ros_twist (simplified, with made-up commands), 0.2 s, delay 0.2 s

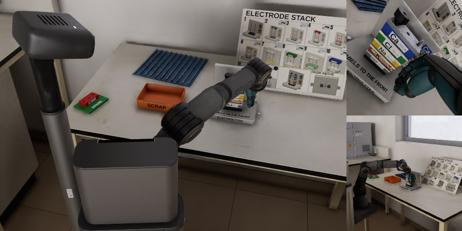R 339 -377 76, 0 0 -100, 96 -29 0, 18, tips 12 24 104, 18 54 105, 4 56 105. Base. Camera -731 -79 843, 79 -2 -61, -4 -100 -1

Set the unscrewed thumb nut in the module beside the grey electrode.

twist: {linear: {x: 0.004, y: -0.002, z: -0.050}, angular: {x: 0.00, y: 0.00, z: 0.00}}
gripper: {position: 0.003}
thumb: {thumb_x: -0.003, thumb_y: -0.017, thumb_z: 0.009}
index: {index_x: 0.002, index_y: 0.010, index_z: 0.008}
middle: {middle_x: 0.000, middle_y: 0.000, middle_z: 0.000}
cmd_vel: {linear: {x: 0.000, y: 0.000}, angular: {z: 0.00}}
